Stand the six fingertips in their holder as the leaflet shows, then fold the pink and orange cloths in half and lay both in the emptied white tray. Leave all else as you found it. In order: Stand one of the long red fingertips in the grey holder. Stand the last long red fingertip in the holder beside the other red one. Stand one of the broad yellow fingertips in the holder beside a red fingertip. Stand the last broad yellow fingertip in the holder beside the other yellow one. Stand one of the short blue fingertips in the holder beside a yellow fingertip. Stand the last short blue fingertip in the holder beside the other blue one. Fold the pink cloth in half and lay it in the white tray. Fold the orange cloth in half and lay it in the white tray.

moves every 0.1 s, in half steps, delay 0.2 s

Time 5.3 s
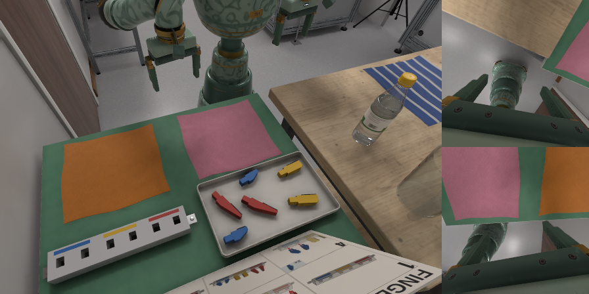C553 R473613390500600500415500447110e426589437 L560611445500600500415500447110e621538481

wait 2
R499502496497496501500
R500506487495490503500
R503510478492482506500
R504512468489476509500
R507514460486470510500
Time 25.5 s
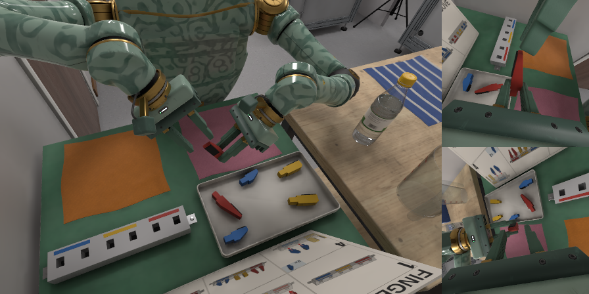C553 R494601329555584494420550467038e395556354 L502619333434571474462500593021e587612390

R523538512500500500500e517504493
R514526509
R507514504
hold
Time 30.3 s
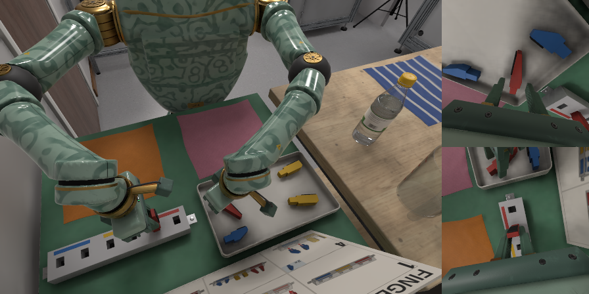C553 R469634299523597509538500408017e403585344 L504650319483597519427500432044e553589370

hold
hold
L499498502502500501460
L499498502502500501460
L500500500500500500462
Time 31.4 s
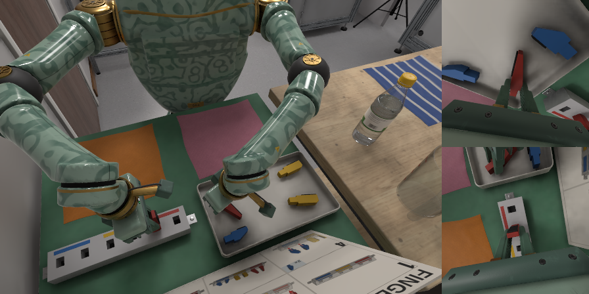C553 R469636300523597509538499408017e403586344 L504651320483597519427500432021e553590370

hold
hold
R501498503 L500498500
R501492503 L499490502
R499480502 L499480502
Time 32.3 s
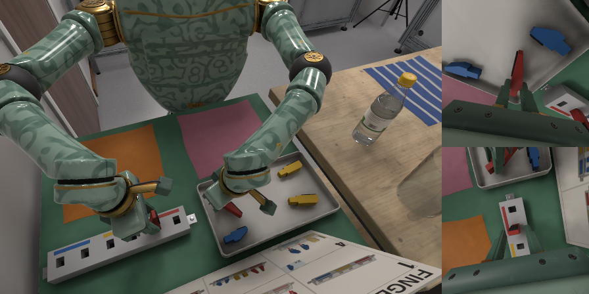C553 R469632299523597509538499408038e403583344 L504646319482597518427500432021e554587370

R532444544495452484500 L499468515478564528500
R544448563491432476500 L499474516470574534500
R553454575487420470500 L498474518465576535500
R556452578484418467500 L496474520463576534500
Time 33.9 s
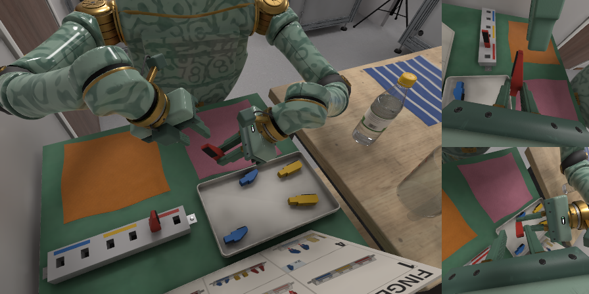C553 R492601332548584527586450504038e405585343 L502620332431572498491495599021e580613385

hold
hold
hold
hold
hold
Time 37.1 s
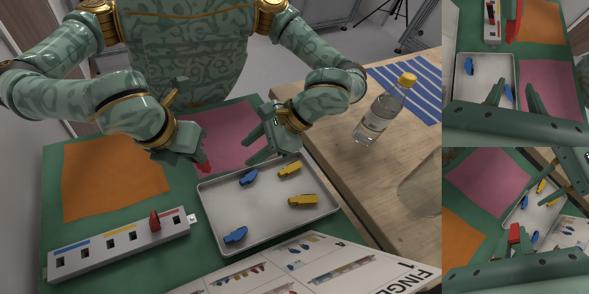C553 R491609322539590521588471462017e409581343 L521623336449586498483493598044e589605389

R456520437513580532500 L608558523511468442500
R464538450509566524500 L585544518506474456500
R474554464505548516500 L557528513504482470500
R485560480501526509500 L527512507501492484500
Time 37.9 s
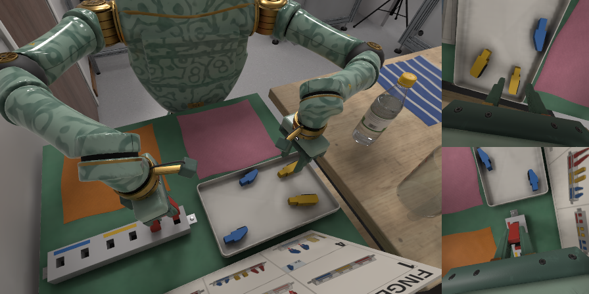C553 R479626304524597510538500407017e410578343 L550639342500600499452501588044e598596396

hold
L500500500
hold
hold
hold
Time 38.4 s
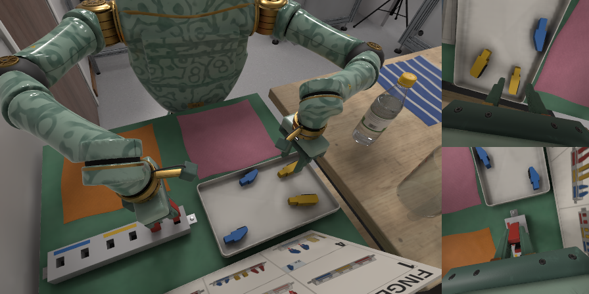C553 R479627304524597510538500407017e409580343 L550639341500600499453501588044e598596396

R499502502 L499502502
R499506502 L499508502e498512499
R499512502 L499522502502498501500e496522499
R499516502 L497534501
R500520500 L497542501
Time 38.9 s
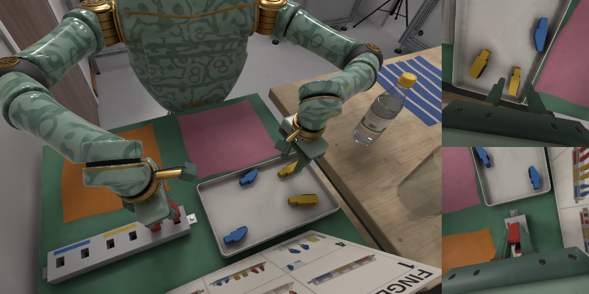C553 R479629304524597510538500407017e409580343 L550640342500600499452500588044e597597396

R500520500 L499542502
R499520502 L500532500
R497520501 L500520500
R497514501 L499508502
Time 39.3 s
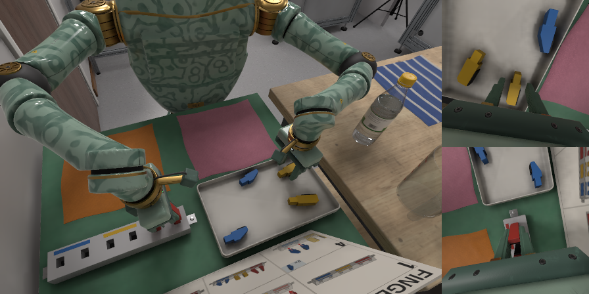C553 R479633304524597510538500407017e409582343 L550650342500600500452500588044e597603397

R499508502 L499502502
R500504500
hold
hold
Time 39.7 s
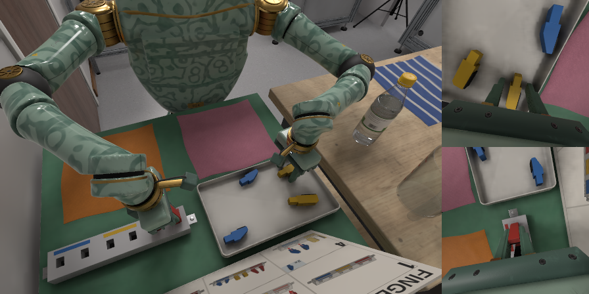C553 R479636304524597509538500407017e408584343 L550651342500600500452500588044e597605397

L500498500501500498460
L500498500501500498460
L500498500500500500465
hold
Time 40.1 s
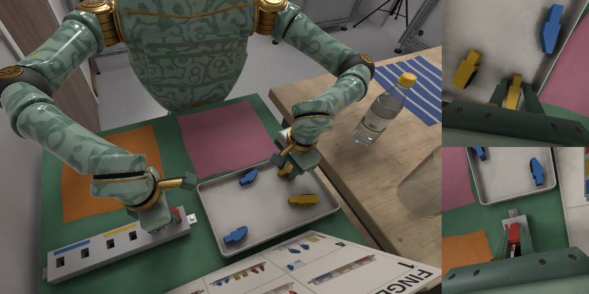C553 R479636304524597510538500407017e408585343 L550651342500600500452500588024e597604397

hold
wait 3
R499502502500500500521
L500500500
hold
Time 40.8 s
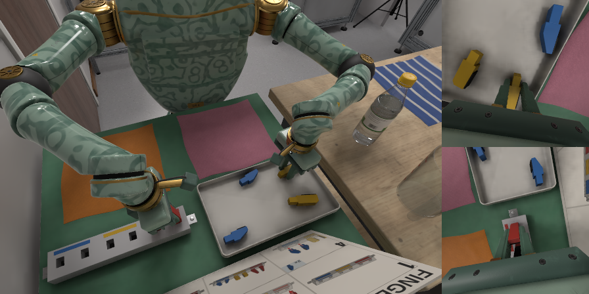C553 R479636304524597510538500407017e408585343 L550651342500600500452500588024e597604397

hold
R500494500 L499494502
R500488500 L499486502
R499470502 L497470501500498500500
R501446503 L496452501499496502500
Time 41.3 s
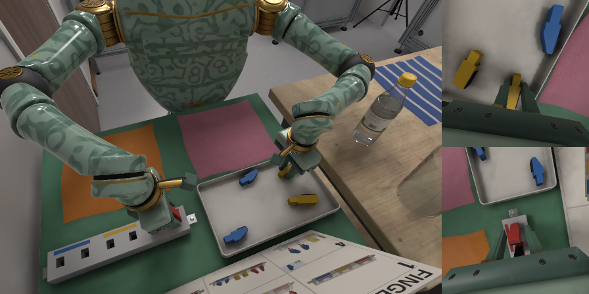C553 R479636304524597510538500407038e408585343 L550651342500600500452500588024e597604397

R502434507499494497500e503460503 L487446500500484506500
R508434515497482495500 L475454498501462515500
R515442530496462488500 L461466496505442523500
R527452547492440479500 L452474492509428530500
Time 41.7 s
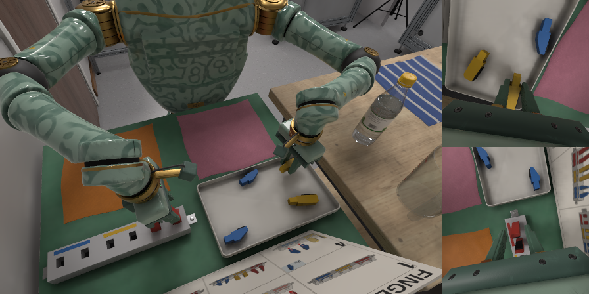C553 R479626304525596510539499408038e409579343 L549642341498600500447499585024e597598396

R532460561488426473500 L446478492512420534500
R537462567483418469500 L446478492518418534500e500504500
R538460570482418466500 L446478491523420533500
R536460569480420464500 L446478491528422535500
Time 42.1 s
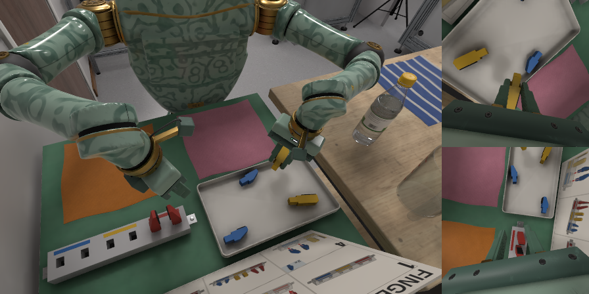C553 R484615314533593515572486432038e407578344 L539636340478598500414481547024e597595395

R530464561480430466500 L446476492532424536500
R524472548484446472500 L446476492537426535500
R517482531489464482500 L448476491541430535500
R508492515495484490500 L448476491546432534500
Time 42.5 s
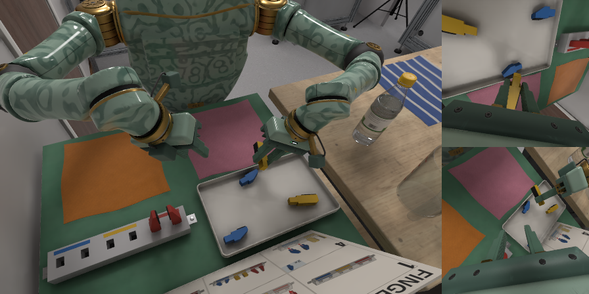C553 R492607328544587524590458486038e406584343 L527632338455589499412455485024e596595395

L448474493549434535500
L448474493554438535500
L448474491558442534500
L448474491562446535500
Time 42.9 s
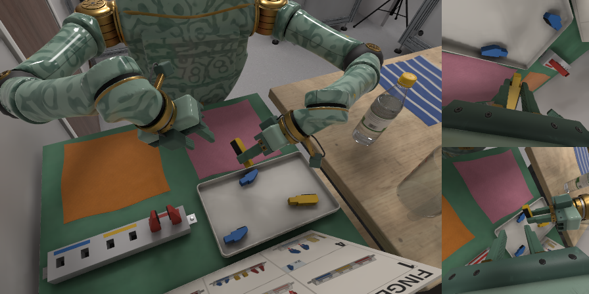C553 R494605332548584527586450504038e406587343 L515627336434575498448452429024e596595394

L454478493558454534500
L464480494548464527500
L476486496534476518500
L487492500518490510500
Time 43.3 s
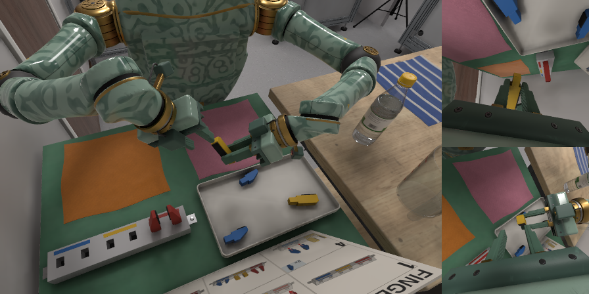C553 R494605332548584527586450503038e406587343 L504621333418557498492484402024e594597392

L495498503
hold
hold
hold
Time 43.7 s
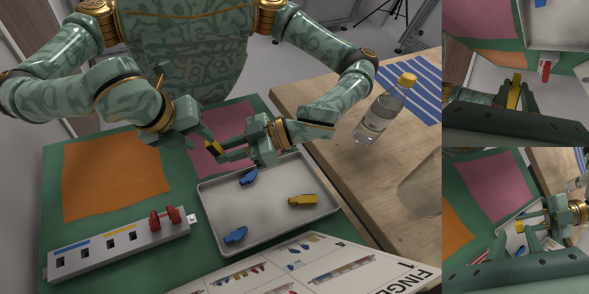C553 R494605332548584527586450503038e406587343 L501620333414550497503500400024e593598392

L500498500500498500500
hold
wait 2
R507500504
R515504507e509494499
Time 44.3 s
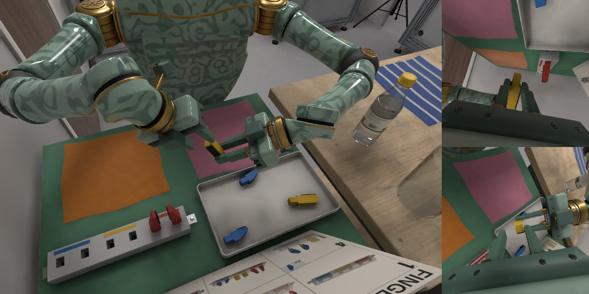C553 R494605332548584527586450503038e406587343 L501620333414550497504500400024e594598392

R523518506
R528528505497500501500 L499500502
R524530504
R518524504
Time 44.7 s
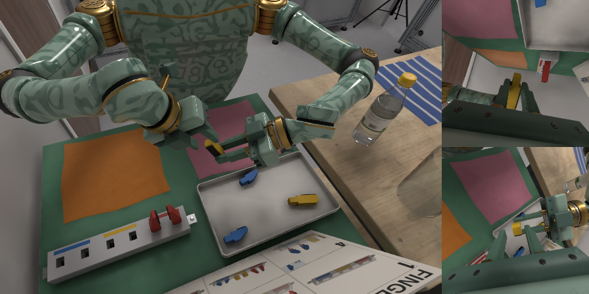C553 R497606333548584527586450503038e408587343 L501619333414550497504500400024e593597392

R509514503
R502504501500502500462
hold
hold
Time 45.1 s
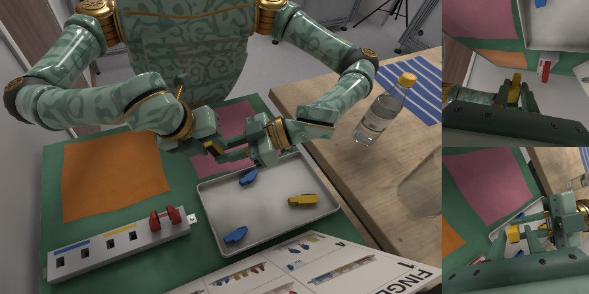C553 R501612333547584527587450504038e411590342 L501620333414550497504500400024e593598392

hold
L499498502500502500521
hold
hold
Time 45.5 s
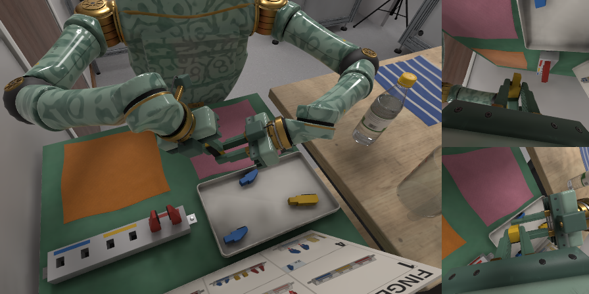C553 R501612333547584526587451503017e411590342 L501620333414550497504500400024e594598392

L499500502
R499498502
R495490503 L508494503
R487482500 L518490502
R474478489503510505500 L534486501500500494500
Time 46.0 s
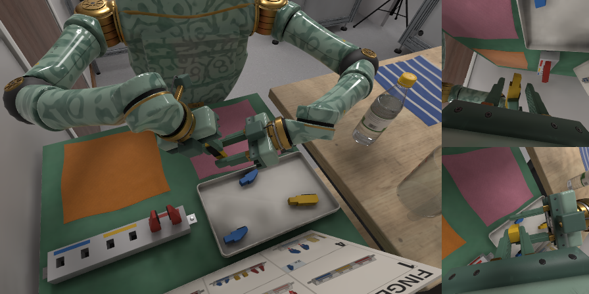C553 R501612333547584526587451503017e411590342 L501620333413550497503500400045e593598392

R460482476509522511500 L550492496501498485500
R438494452515540520500 L570514487502498469500
R422506432520558530500 L583536479502500450500
R411512420520568534500 L594548472502500437500
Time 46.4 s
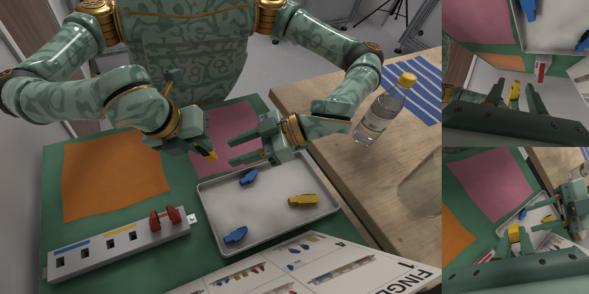C553 R494608329545586524589456490017e407586343 L510618332418557497504500400045e596595394

R406514416518572534500 L603554469504498430500
R406514414517576531500 L609556469503496427500
R408516417515576530500 L609552469503496427500
R415528425510570527500 L600546472503498434500
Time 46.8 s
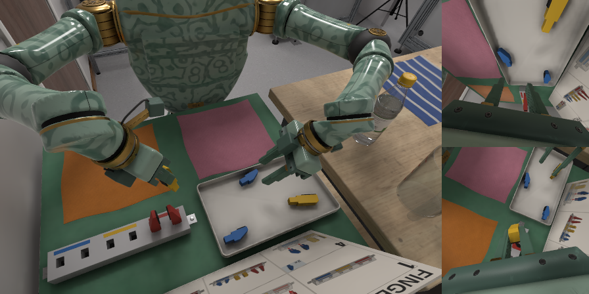C553 R475611311535592517578482440017e401579345 L532629326452588498505501400045e594585392

R430540437507558523500 L586536476502498444500
R454554460504538514500e496510501 L556522485500498462500
R478562482500518506500 L528508492500500481500
R493552496499506504500 L511502499499500491500
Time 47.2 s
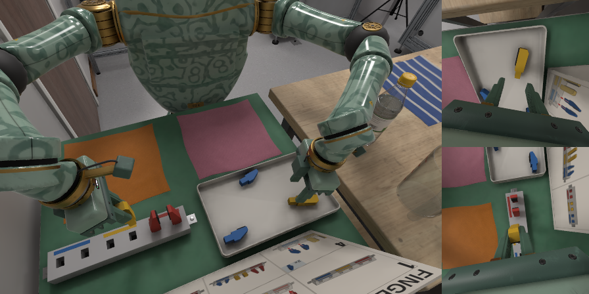C553 R458618296525596511543499410017e400577346 L552638320494600500507500400045e587579387

R500536500 L502500501
R501518503
hold
R499500502
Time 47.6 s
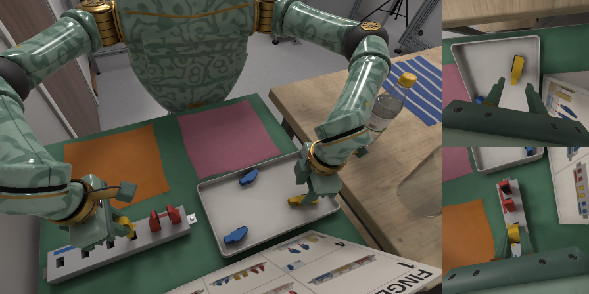C553 R456628294523597510538500408017e399581345 L554639320500600499507499400045e586578386

hold
hold
hold
hold
R501500503501500498500 L500502500
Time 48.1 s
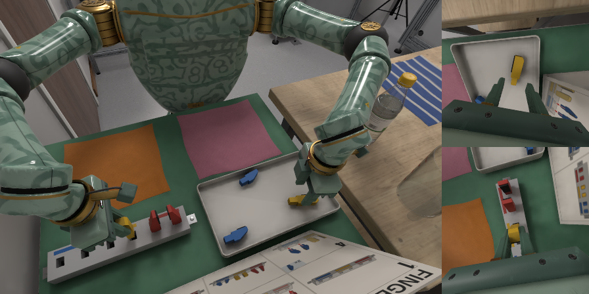C553 R456629294523597510538500408017e398582345 L554639320500600499507499400045e586578386

R501504503 L500510500
R499512502 L501522503502498501500
R499518502 L501534503
R499520502 L502540501
R500520500 L502542501
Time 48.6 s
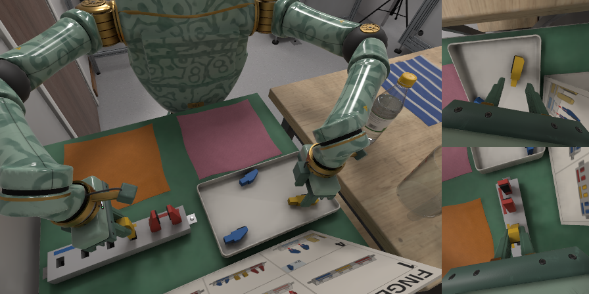C553 R456630294524597510538500408017e398583345 L554642320500600500508500400045e586580385

R499520502 L500530500
R499520502 L499518502
R500514500 L499508502
R499508502
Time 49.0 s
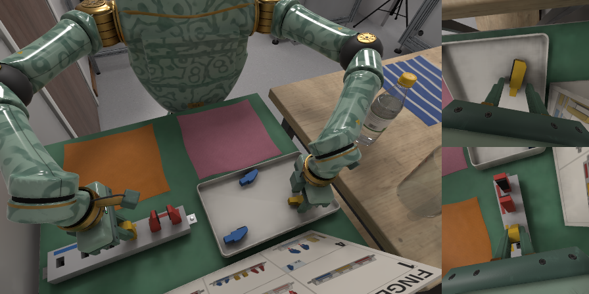C553 R457635294524597510538500408017e398585345 L554650319500600500508500400045e586584385

hold
R499502502
hold
L499498502500498500460
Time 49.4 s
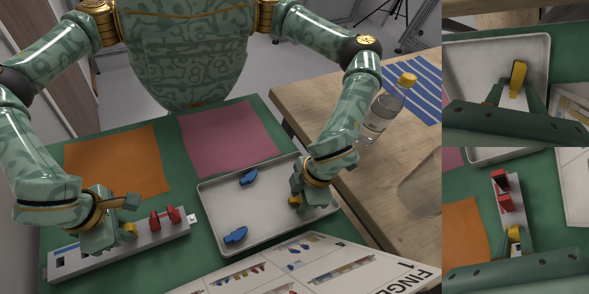C553 R456637294524597510538500408017e397586345 L554651320500600500508500400045e586585385

L500498500500498500460
L500498500500500500464
hold
hold
hold
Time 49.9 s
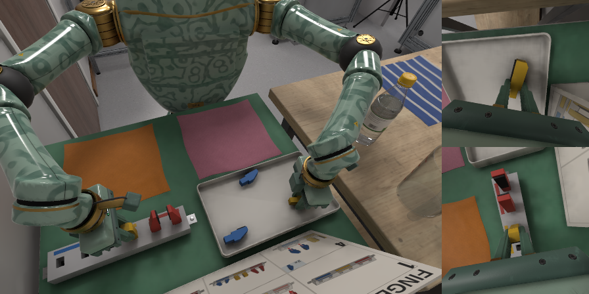C553 R457637294524597510538500408017e397586345 L554651320500600500508500400021e586585385

R499502502500500500521
hold
hold
hold
R500494500 L499494502
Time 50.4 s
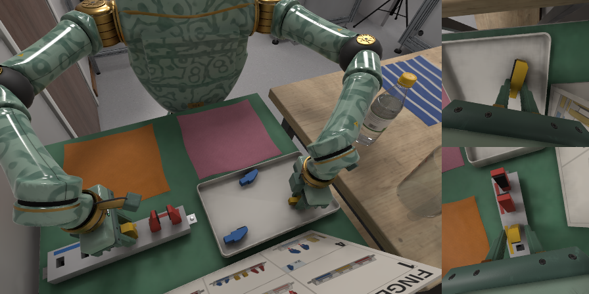C553 R456638294524597510538500408038e397587345 L554651320500600500509500400021e586585385

R500486500 L499486502
R501470503 L499470502500502500500
R503448505501502498500 L497450503497504501500
R515436513503512497500 L486444504492518504500
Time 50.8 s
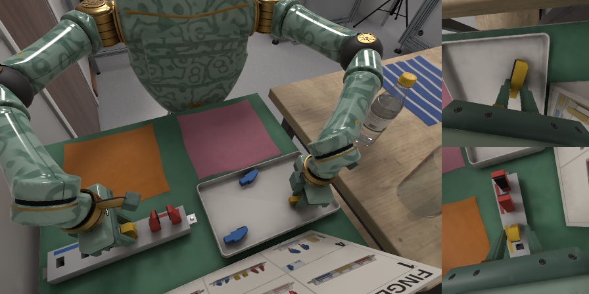C553 R456636294524597510538500408038e397586345 L554649320500600500508500400021e586584385

R535440528509530497500 L470454507487538508500
R558446547519548494500e503458505 L456466511479556512500
R578448562527562490500 L447474514472570514500
R590450570531570489500 L440476516465576511500
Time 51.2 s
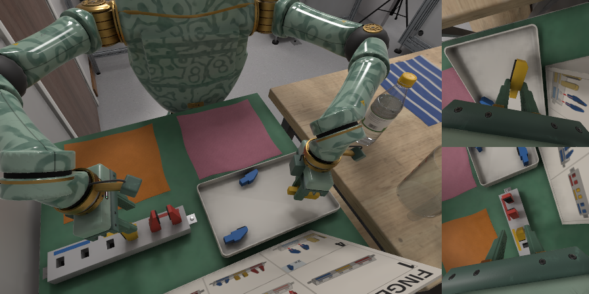C553 R462623299528595510523504403038e398580346 L550639320495600493488493401021e588580387

R594452573537574491500 L438476515459578510500
R593452575539572492500 L439476513456576506500
R592452573540570492500 L439478513453574501500
R578458562536558493500e518480502 L438476515451572496500
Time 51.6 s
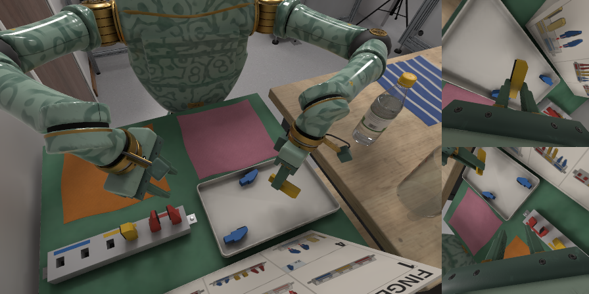C553 R481613314541590515472528408038e399571347 L536634323477594474438466429021e595585393

R557468544527542494500 L438476515448570493500
R533482528518524496500 L438476515444568490500
R513494513509510497500 L438476515441564487500
R503496503 L438474515437560485500
